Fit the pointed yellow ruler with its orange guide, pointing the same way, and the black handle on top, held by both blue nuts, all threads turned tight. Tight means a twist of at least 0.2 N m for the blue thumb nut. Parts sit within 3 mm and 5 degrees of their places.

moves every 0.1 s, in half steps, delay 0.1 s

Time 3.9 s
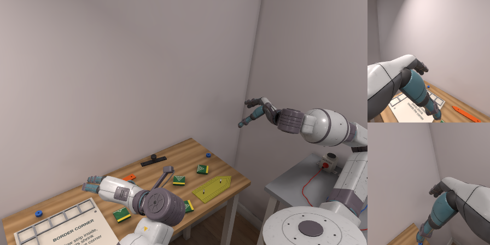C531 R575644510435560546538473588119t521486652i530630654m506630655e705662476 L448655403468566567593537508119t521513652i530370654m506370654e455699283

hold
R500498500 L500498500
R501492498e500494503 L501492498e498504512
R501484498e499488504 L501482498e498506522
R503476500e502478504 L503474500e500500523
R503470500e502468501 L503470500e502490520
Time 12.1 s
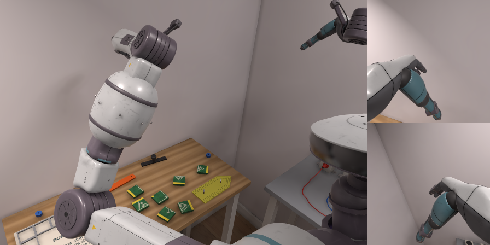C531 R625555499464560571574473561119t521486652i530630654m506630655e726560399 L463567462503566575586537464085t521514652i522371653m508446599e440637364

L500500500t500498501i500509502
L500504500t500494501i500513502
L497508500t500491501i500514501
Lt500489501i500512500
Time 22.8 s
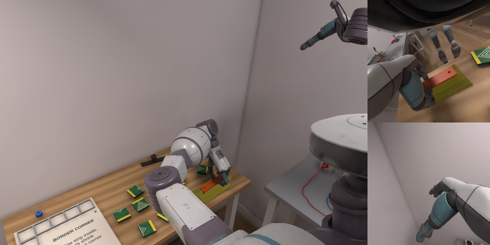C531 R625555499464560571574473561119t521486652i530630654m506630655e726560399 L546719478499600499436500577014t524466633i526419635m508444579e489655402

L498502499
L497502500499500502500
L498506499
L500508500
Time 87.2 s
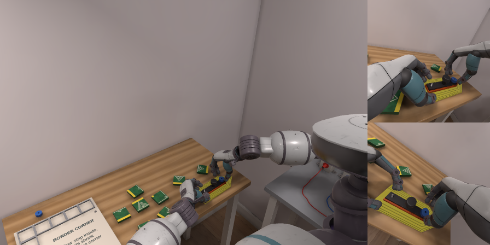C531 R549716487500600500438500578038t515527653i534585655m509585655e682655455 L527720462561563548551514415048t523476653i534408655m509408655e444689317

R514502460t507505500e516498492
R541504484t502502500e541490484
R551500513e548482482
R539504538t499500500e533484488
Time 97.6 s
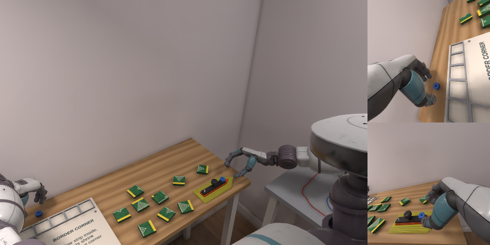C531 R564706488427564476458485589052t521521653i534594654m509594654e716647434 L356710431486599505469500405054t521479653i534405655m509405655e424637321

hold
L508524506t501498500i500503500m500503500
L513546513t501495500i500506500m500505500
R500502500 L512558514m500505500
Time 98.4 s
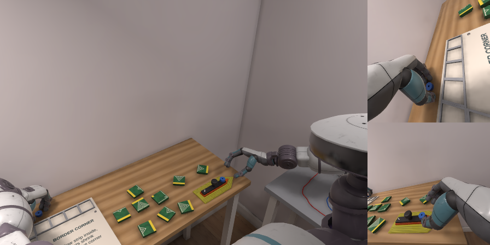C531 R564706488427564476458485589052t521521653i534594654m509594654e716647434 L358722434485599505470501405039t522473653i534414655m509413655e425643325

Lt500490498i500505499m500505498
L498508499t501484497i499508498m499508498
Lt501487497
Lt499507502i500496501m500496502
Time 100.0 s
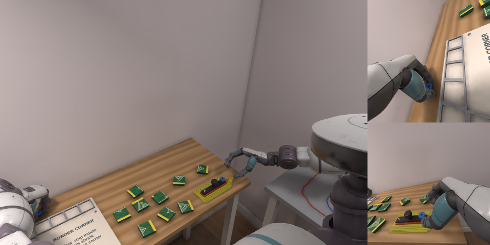C531 R564706488427564476458485589052t521521653i534594654m509594654e716647434 L358722434485599506470502405020t521464654i534424655m509423655e426644325

Lt500492498i500504498m500505499
Lt501486496i499506497m499507498
Lt501483495i499508497m499508497
Lt501484496
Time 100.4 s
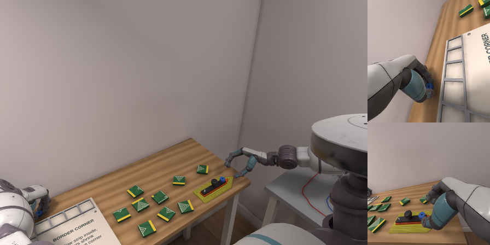C531 R564706488427564476458485589052t521521653i534594654m509594654e716647434 L358722434485599506470502405017t522462653i534426654m509424655e426644325

Lm500508497
Lt501486496
hold
L498504496
L499482494
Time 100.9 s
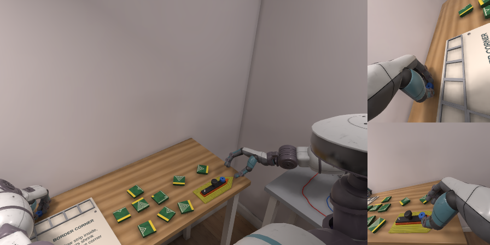C531 R564706488427564476458485589052t521521653i534594654m509594654e716647434 L358722434485599506470501405016t522461653i534426654m509424654e426644325

L505454494497502500500e491468480
L520422501499510502500e487454474
L542410508500518500500e489456476
L572432516500524500500e491470473
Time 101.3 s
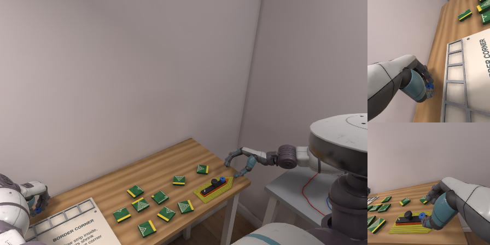C531 R563706488427564476458485589052t521521653i534594654m509594654e716646434 L359714434485599505468500405016t522461653i534426654m509424655e424639321

L595462522498526499500e494484475
L607490523498528499500e496494479
L611498524500528497500e498498483
L612502523500528497500e499502489
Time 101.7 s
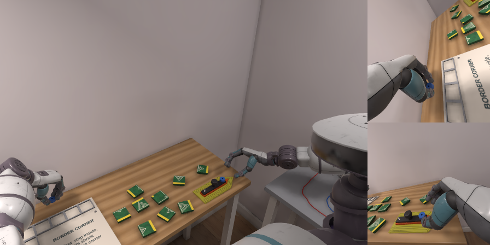C531 R564706488427564476458485589052t521521653i534594654m509594654e716646434 L377704437485599508451500413016t522461653i534426654m509424655e422634316

L613500521500526497500e499502494
L615502522500526497500e502506501
L615500522501528498500e501504508
L614504524500528500500e503504512
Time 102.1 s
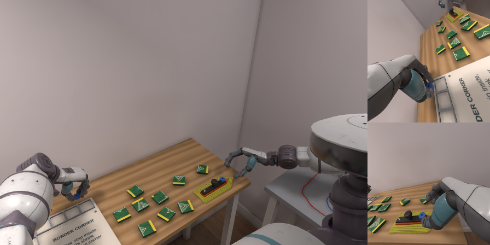C531 R564706488427564477458485589052t521521653i534594654m509594654e716646434 L400704442487599510436500423016t522461653i534426654m509424655e422634314

L612502523498528499500e503504515
L614500524500526497500e503504525
L612502523500526497500e504506527
L612498523501528498500e505506532
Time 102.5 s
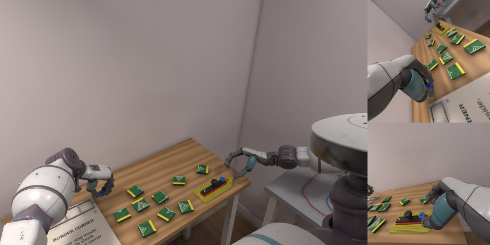C531 R564706488427564476458485589052t521521653i534594654m509594654e716647434 L424704446489599512422500437016t522461653i534426654m509424655e423635317

L613502521498528499500e507508536
L613502521498526499500i498507498m499509496e509508540
L611500524498526499500e511506544
L609500523500526500500e513506548
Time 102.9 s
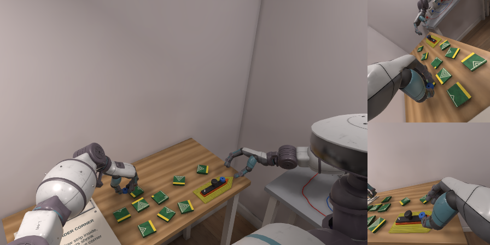C531 R564706488427564476458485589052t521521653i534594654m509594654e716646434 L448704451492599514411500453016t522461653i534426654m509424654e424636324

L613504521498528499500e515510552
L612500523501528498500e516508556
L612500523501526498500e520508559
L612500523500526500500e521508563
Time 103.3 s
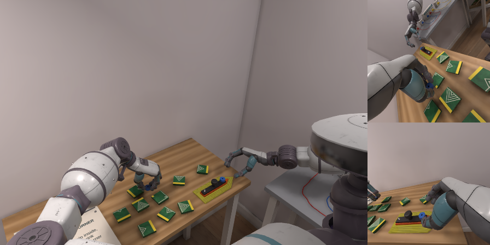C531 R564706488427564476458485589052t521521653i534594654m509594654e716646434 L471704455495599515404499472016t522461653i534426654m508425654e427637334

L612500523498526499500e526510567
L612502523498526499500e529510569
L611496524501528498500e534506570
L612500523501528498500e538508574
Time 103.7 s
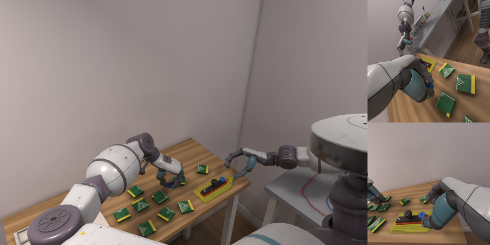C531 R564706488427564477458485589052t521521653i534594654m509594654e716646434 L494704460498599516401499490016t522461653i534426654m508425654e432639348

L612502523498526499500e543510575
L612504523498526499500e547510579
L608508522500526500500e550512575
L582518516500522500500e542516556
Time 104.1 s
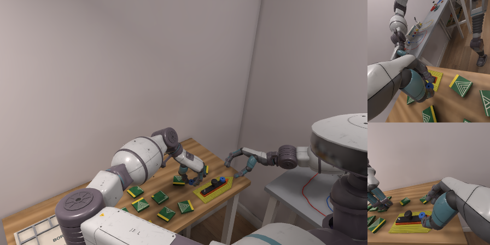C531 R564706488427564476458485589052t521521653i534594654m509594654e716646434 L518704464502599516400500509016t522461653i534426654m508425654e441641364

L549526509500514500500e529518534
L520526503e514514514
L506518499501502498500
L498510499
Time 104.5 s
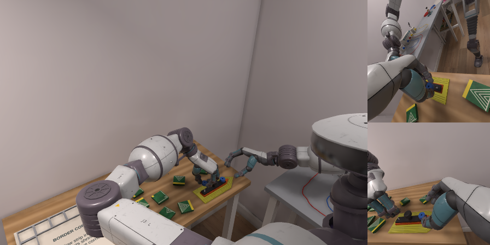C531 R564706488427564476458485589052t521521653i534594654m509594654e716646434 L530709467503599515402500520016t522461653i534426654m508425654e448644372

L497506500
hold
hold
hold
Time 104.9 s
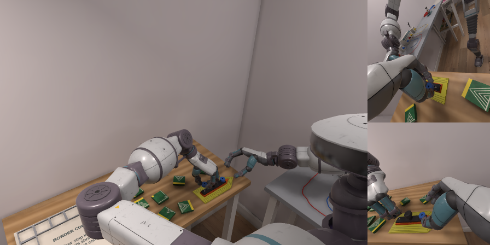C531 R564706488427564476458485589052t521521653i534594654m509594654e716646434 L530710467504599516402500521016t522461653i534426654m508425654e448645372

L500500500
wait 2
R494506498
R479516491
R463530486497502500500
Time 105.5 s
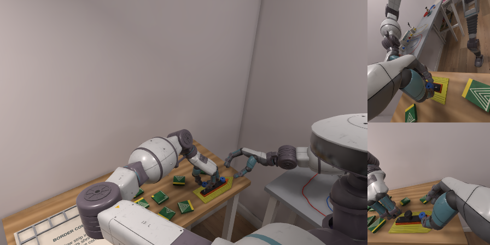C531 R563707487427564476458485589052t521521653i534594654m509594654e716647434 L530710467504599516402500521016t522461653i534426654m508425654e448645372

R452544483
R456550485500504500500 L500500500
R472546490
R491536495
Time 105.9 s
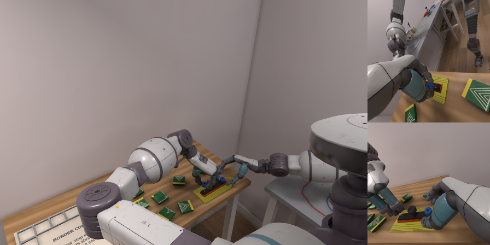C531 R554716484427564477459486590052t521521653i534594654m509594654e710660434 L530711467504599516402500521016t522461653i534426654m508425654e448645372

R498524499 Lt500486496m500509496
R500520500
R500520500
R498524499
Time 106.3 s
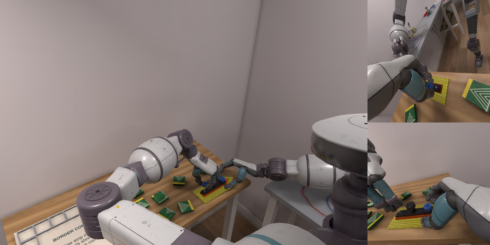C531 R554720484427564477459486590052t524522653i534594654m509594654e708665432 L530710466503599516402500521016t522461653i534426654m509425654e448645372

R497522500
Rt495499500
Rt494498501m498499501
Rt493498501
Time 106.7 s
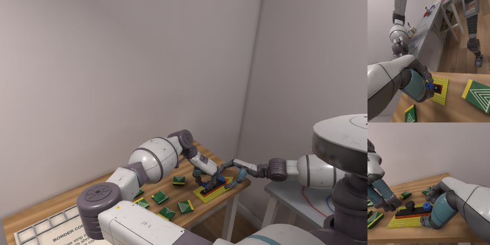C531 R554720484426564477459485590051t525523653i534594654m511595654e708665433 L530710466504599516402500521016t522461653i534426654m509425654e448645372

Rt492498501
Rt491498500m497499500
R494522498 L499504502
Rt490497499 L498512499500502500500
L498518496
R494522501t490497499 L500518497499502502500
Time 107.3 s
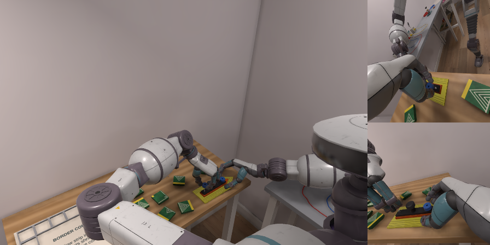C531 R554720484426564477459485590051t524523653i534594654m509595654e708664433 L530711466504599516402500521016t522461653i534426654m509425654e448645372

R496520499t489497500 L500514500499502502500
Rt489497500 L499510502500502500500
R497520500t489497500m499499501 L499506502
Rt489496500 L499506502
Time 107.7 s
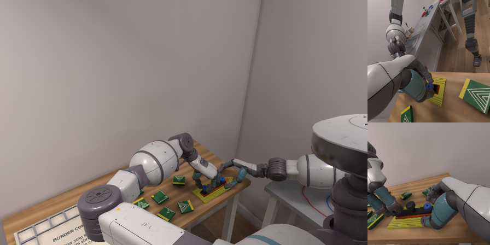C531 R554720484426564477459486590051t523522653i534594654m509595654e708665433 L530714465503599515403500523016t522461653i534426654m509425654e448647372

Rt488496499 L500506503
L500508503
L501506506
Rt487497499 L499506507
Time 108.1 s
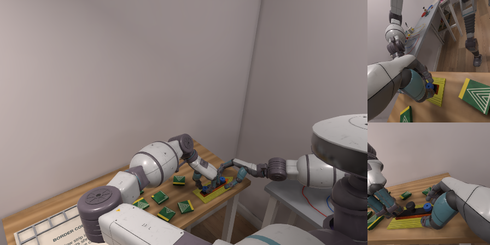C531 R554720484426564477459486590052t523522653i534594654m508594655e708665433 L530715465503599516403500523016t522461653i534426654m509425654e448647372

L497504508
L495506506
Rt487497499 L493506505500504500500
Rm500501500 L493506502500516500500
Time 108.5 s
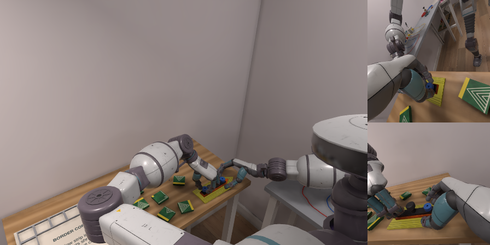C531 R554720484426564477460486590052t523522653i534594654m508594655e708665432 L530716465504599515403500523016t522462653i534426654m509425654e449648372

Rt486497499 L494506501500524500500
L497506500499528502500
L500506503499528502500
Rm501500500 L501506506499528502500
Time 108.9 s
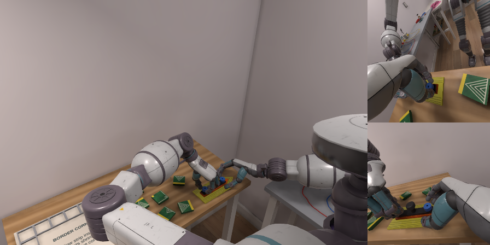C531 R554720484426563477460486590052t523522653i534594654m509594654e708665432 L530716465506599515407500536016t521462653i533426654m509425654e451649374

Rt485496499 L501506506499528502500
L498506506500528500500
L497506508500528500500
Rt484495499 L496504505499528502500
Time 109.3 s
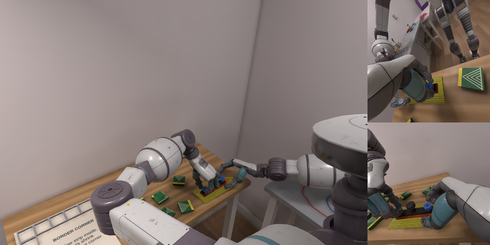C531 R554720484426564476460487590051t523523653i534594654m509595654e708664433 L530716465508599514416500554016t522462653i533426654m509425654e455649379

L496504505499530502500
L496506505499530502500
Rt484494499 L496506505500528500500
L498506503500528500500
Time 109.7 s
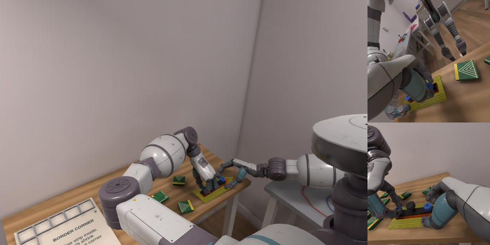C531 R554720484426564476460487590051t522523653i534594654m509595654e708664433 L530716465511599512428500570016t522462653i533426654m509425654e459649383

Rt483494499 L499506504499522502500
L499506504499512502500
Lt499486496m500508497
hold
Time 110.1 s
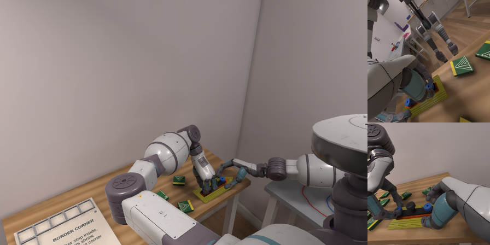C531 R554720484426563476460487591051t522522653i534594654m509595654e708664433 L530716465512599510439500580016t522462653i533426654m509425654e462648386

hold
Rt483493498 L499506507496502505500t499492498i499503499m500505498
L498506509493502509500t500499500i500501500m500501500
L494506508490500513500t500501500i500499500m499500500
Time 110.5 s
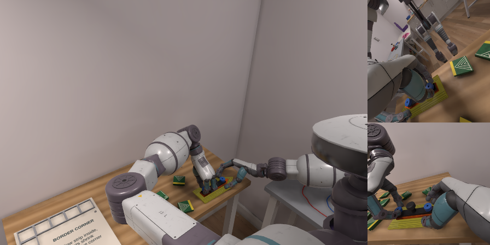C531 R554720484426564476460487591051t522522653i534594654m509595654e708664433 L530716465511599509440499580016t521462653i533426654m509425654e463648387

L490506503490498513500t500501500m500500499
L493508489490500513500t500501500i500500499m500500499e505486509
L502508481491500511500t500502500i500499500m501500500
L522506492494500508500t501504499i500495500m500496500
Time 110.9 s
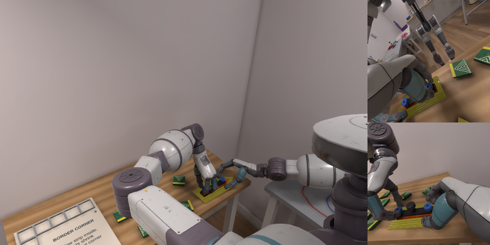C531 R554720484426563476460487591052t522522653i534594654m509595654e708665433 L530716464503600503440500580020t521464653i534425654m509423653e466646391

Rt483493498 L538502513t501505499i500491500m500492500
R500522500 L531500535t500503499i500492500m500493501
Rt484493499 L507502549t498499499
L471502536t498498500e516490512
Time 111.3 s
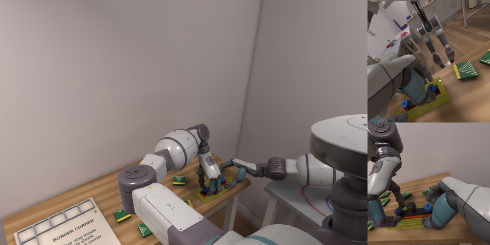C531 R553720484427564476459487591052t521522653i534594654m509595654e708664433 L534717465500600500440500580036t523473653i534417654m509416654e471646394

L450502509t499497500e486490492
L447502476i500502500e460494470
L464504456i500507499e451500461
Rt484492498 L498504458e464502471
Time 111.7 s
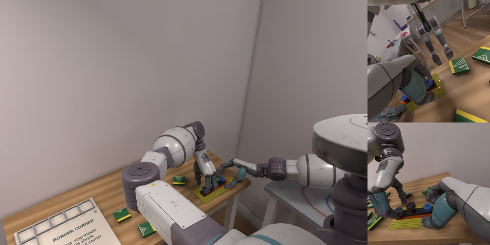C531 R554720484426563476460487591052t522522653i534594654m509595654e708665433 L528716468500600500440500580038t521470653i534412655m508412655e470645394

L531504474i500501500
Rt485492499 L550504504
L548500533
Rt486492499 L523500549
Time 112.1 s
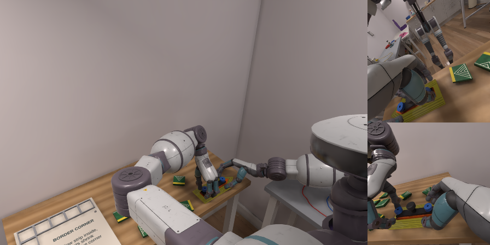C531 R554720484427564476460487591052t521522653i534594654m509595654e708664433 L531717462499600501440499580036t524472653i534415655m509415655e467646391

L493502548t496495500e534492527
L460502524t499498500
L445502495
Rt485492499 L453504465
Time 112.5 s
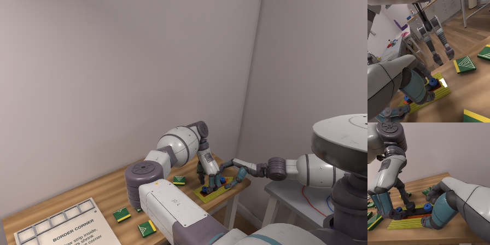C531 R554720484426563476460487591052t522522653i534594654m509595654e708665433 L532716470500600500440500580036t521469653i534411655m509415655e473645396

L478502454i499507499
Rt486492499 L510504462i500502499e473500479
L541502484e502500501
L552502515i500499500e531500525
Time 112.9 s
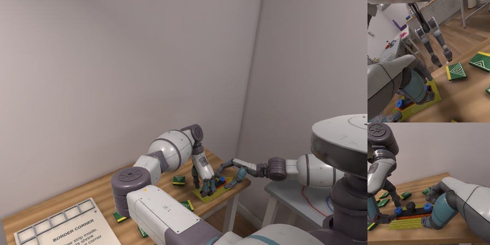C531 R554720484427564476460487591052t522522653i534594654m509595654e708664433 L527716462500600501440499580033t521469653i534416654m509415655e465645390

L542502541
L511504550
L478504541t498496499
L452502513t500499500
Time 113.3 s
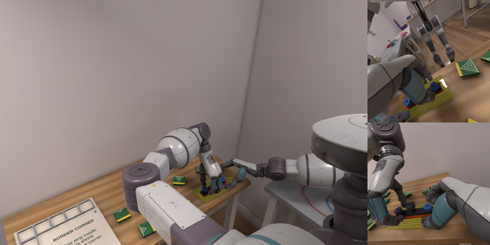C531 R554720484426564476460487591052t523521653i534594654m509595654e708664433 L535717468500600500440500580035t521470653i534415654m509415655e473645396

L445502482e462492474
L461504459i500507499
L489502453i500506499
L524504470i500501500
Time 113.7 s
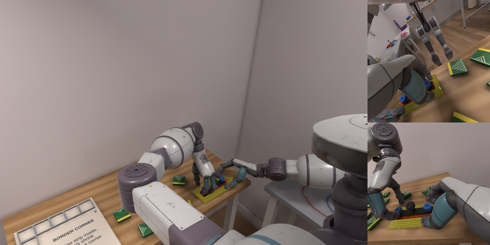C531 R554720484426563477460487591052t523522653i534594654m510595654e708665433 L527716466500600500440500580036t521469653i534414655m509411656e468645392

R498522499 L548502497
Rt487493499 L550502527
L531502548e547496537
L497504546t496494499e536492529
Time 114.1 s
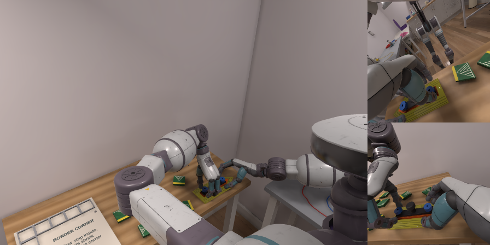C531 R554720484427564476459487590052t522522653i534594654m510595654e708664433 L533716464500600501440499580038t524474654i534415655m509415655e469646393

L464502533e510490510
Rm499500500 L447502499t500499500e478494485
L450504470t501501500
Rt486493500 L471502456t501501500i500507499
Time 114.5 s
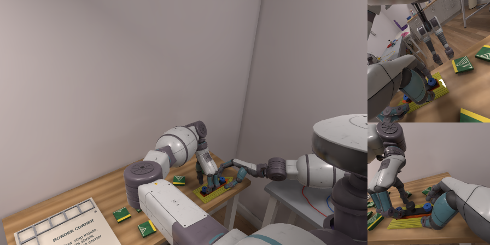C531 R554720484426563476460487591052t523522653i534594654m510595654e708665433 L530717469500600500440500580036t521469653i534409655m509415655e472645395

L504504457
Rt495499500i500499500m500499500 L536502480i500501500
Rt498505499i500497500m500497499 L552502508i500499500e524500521
Rt499507499i500496500m500495499 L541502538
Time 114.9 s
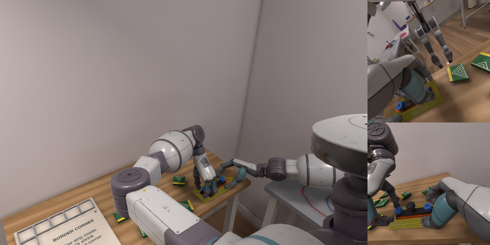C531 R554720484427564476459487590052t523522653i534594654m509595654e708664433 L529716461500600501440499580034t521469653i534416654m509415655e466646390

Rt498506499i500498500m499496499 L523504551t496495499
Rt497504500m499497500 L509504537t496494499
Rt496502500i500502500 L500502516t499498500
R498520499t496501500m499498500
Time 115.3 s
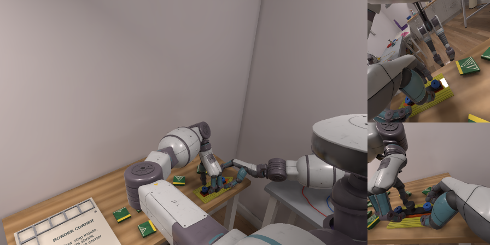C531 R554721484426564477459485590048t526524653i534591654m510595654e708665432 L535717469500600500440500580034t521469653i534415655m509415655e474645397

Rt496500500i500502500 Lt501501500
Rt496499500m498499500
R497522500
Ri500501500 L499504504
